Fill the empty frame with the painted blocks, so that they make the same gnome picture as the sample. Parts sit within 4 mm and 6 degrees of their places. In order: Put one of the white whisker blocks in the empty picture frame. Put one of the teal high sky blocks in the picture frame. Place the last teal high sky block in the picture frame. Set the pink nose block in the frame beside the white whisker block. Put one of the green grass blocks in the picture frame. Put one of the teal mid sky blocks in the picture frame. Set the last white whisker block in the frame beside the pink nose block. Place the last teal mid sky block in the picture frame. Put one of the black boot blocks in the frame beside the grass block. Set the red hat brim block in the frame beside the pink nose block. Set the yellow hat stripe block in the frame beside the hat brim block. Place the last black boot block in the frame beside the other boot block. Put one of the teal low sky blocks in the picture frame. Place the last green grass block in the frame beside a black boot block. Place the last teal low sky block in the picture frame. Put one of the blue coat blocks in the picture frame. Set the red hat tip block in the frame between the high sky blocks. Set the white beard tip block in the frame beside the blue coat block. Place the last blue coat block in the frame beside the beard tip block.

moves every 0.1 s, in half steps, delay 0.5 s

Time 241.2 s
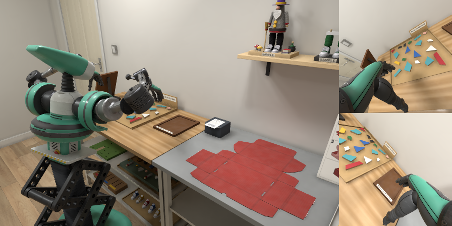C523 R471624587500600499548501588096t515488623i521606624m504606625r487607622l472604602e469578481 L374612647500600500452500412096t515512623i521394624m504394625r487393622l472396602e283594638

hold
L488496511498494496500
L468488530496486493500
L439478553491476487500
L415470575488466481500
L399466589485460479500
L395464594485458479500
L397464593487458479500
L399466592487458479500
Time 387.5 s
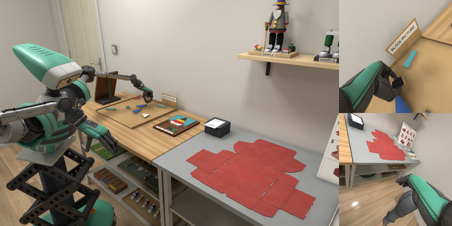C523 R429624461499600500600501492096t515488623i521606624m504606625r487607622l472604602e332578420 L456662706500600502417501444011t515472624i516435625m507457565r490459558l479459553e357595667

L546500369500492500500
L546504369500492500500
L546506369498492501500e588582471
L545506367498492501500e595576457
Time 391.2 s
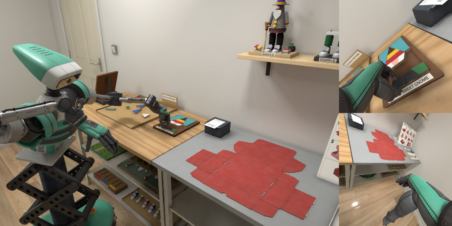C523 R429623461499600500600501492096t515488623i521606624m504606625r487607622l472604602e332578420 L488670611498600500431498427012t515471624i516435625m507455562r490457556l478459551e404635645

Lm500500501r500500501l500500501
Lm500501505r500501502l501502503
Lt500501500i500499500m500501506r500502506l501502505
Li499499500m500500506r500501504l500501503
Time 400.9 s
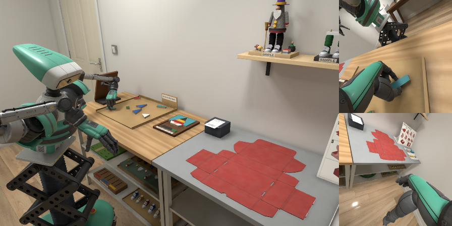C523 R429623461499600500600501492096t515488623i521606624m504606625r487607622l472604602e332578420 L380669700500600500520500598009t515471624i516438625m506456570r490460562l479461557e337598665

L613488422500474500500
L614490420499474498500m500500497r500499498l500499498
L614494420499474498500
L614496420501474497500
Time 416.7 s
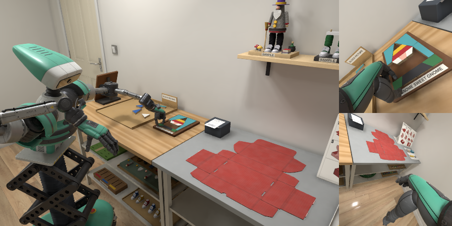C523 R429624461499600500600501492096t515488623i521606624m504606625r487607622l472604602e332578420 L481670618500600498430499429017t515475624i515431625m507455569r490460561l478460556e397621656

L501458524496498497500
L499472552496494496500m500501501
L497482587491490491500l501501501
L495486615489488488500m500501501
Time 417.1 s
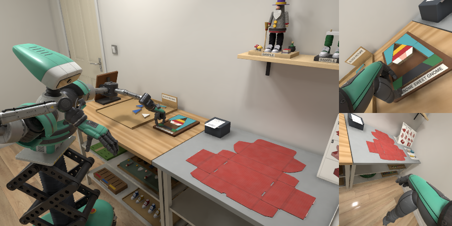C523 R430624461499600500600501492096t515488623i521606624m504606625r487607622l472604602e332578420 L480669618500600498430499429020t515477624i515429625m506455572r490460565l478460558e397620656

L496488630488488486500m500500501
L494492631490488485500m500500501
L495496628490486485500
L494500629491486487500
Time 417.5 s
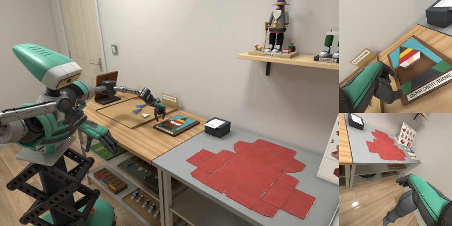C523 R429624461499600500600501492096t515488623i521606624m504606625r487607622l472604602e332578420 L481663625502600496431499427021t515478624i515428625m506456573r490459566l478460559e394618658

L496502630491488487500
L496504630490488485500
L495508628492486484500
L494512626493486486500
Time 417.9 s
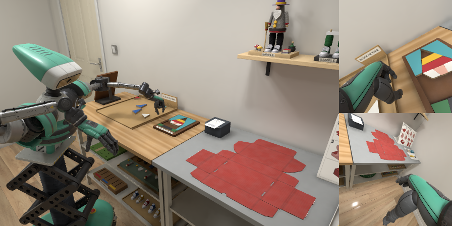C523 R429623461499600500600501492096t515488623i521606624m504606625r487607622l472604602e332578420 L480661650513599489438499422021t515478624i515428625m506456574r490459566l479461560e380613665

L494518620493488486500
L495518610494490488500
L495518583497492490500
L498512553499494494500
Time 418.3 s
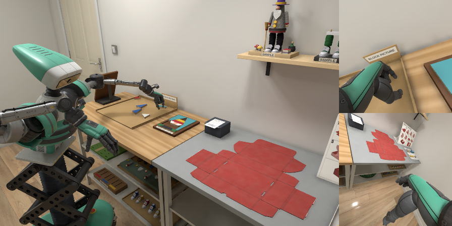C523 R429623461499600500600501492096t515488623i521606624m504606625r487607622l472604602e332578420 L480661675524596483445499417021t515478624i515428625m506456574r490459566l479461560e371609667

L499508525
hold
L501500497500500500500
hold
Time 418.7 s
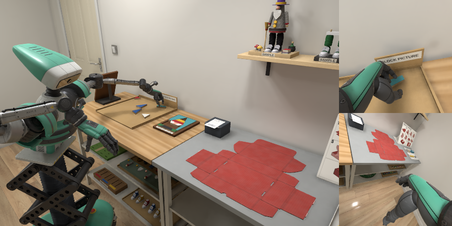C523 R429623461499600500600501492096t515488623i521606624m504606625r487607622l472604602e332578420 L480664699534592481452499413021t515478624i515428625m506456574r490459566l479461560e369608668

hold
L499510498
L498520496
L498526496
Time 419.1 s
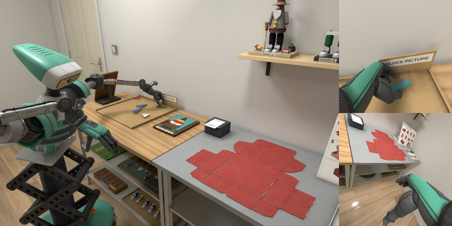C523 R429623461499600500600501492096t515488623i521606624m504606625r487607622l472604602e332578420 L480666704536591481453500412021t515478624i515428625m506456574r490459566l479461560e370609667

L499522498
L500514500499500498500
L498508501
L498502501500500500500
hold
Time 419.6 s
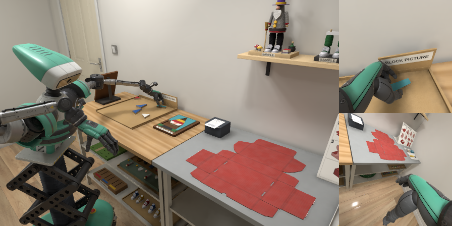C523 R429623461499600500600501492096t515488623i521606624m504606625r487607622l472604602e332578420 L480668703536591481453500412021t515478624i515428625m506456574r490459566l479461560e370609667

hold
hold
Lt500495500i500506500
L500500500t500490500i500511500
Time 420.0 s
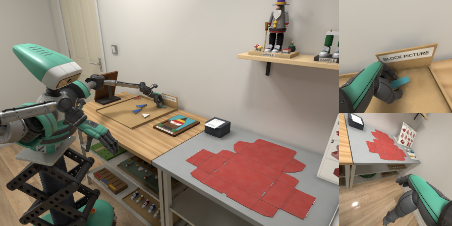C523 R429624461499600500600501492096t515488623i521606624m504606625r487607622l472604602e332578420 L480671703536591480453500412021t515478624i515428625m506456574r490459566l479461560e370610667

Lt500489500i500512500
Li500506500
Lt500501500i500503499
Lt500496498i501507497m500500499r500500499l500500499
Lt501492497i502511496m500500497r500500497l500500497
Lt501489497l501500497
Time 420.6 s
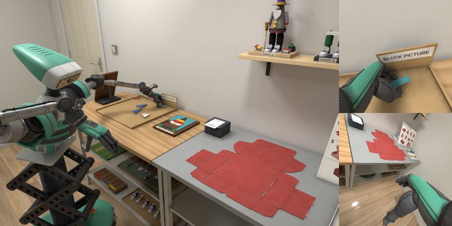C523 R429623461499600500600501492096t515488623i521606624m504606625r487607622l472604602e332578420 L480671703536591481453500412011t515472624i515435626m506456574r490459566l479461560e371610667

L500490500t501488497i501510497m500500497r500500497
L500472500m500500497r500500497l501499497
L501462488500510500500m500500497
L505468466500528500500m500500497r500500497l500500498
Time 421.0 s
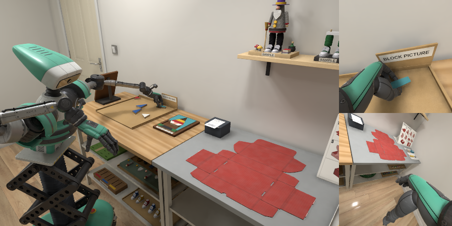C523 R429624461499600500600501492096t515488623i521606624m504606625r487607622l472604602e332578420 L480671703536591481453500412010t515472624i515438625m507456574r490459565l479461559e371610667

L510476444500548500500m500500497r500500497l500500498
L513482428498560501500
L515484419498566501500m500500497r499499497l500499498
L517488413497570499500
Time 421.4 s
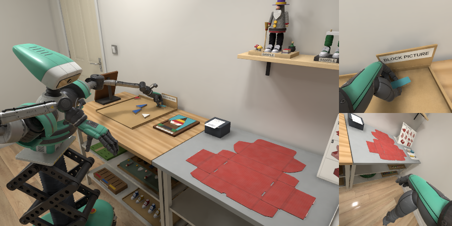C523 R430624461499600500600501492096t515488623i521606624m504606625r487607622l472604602e332578420 L480669703536591481453500412009t515471624i515439625m507456570r490460562l479461556e370610667

L516490411497570499500m500500497l500499499
L516494411498570501500
L516496409500570500500m500499498r500498499l500499499
L516498409500570500500e555522485
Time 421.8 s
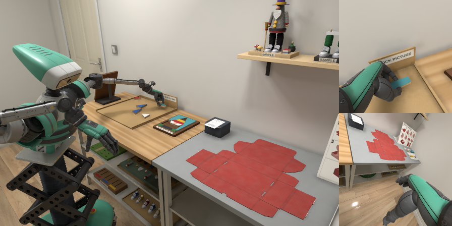C523 R429623461499600500600501492096t515488623i521606624m504606625r487607622l472604602e332578420 L481663691527591470426500432009t515471624i515438625m507456566r491460558l479460553e369608668

L518498408498570501500e565520478
L517498406498570501500
L516504404500570500500
L515508405500570500500
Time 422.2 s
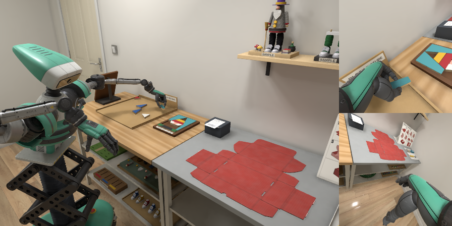C523 R429623461499600500600501492096t515488623i521606624m504606625r487607622l472604602e332578420 L484661673510591461403500474009t515471624i515438625m507456563r490459557l478459552e375612666

L515510405498568501500
L515512405498564501500
L513512419500554500500
L509512442500538500500
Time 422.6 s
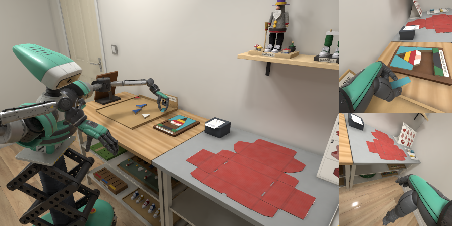C523 R429624461499600500600501492096t515488623i521606624m504606625r487607622l472604602e332578420 L486661654491591460403500522009t515471624i515438625m507455562r490457556l478458551e389616661

L503508467500522500500
hold
hold
hold
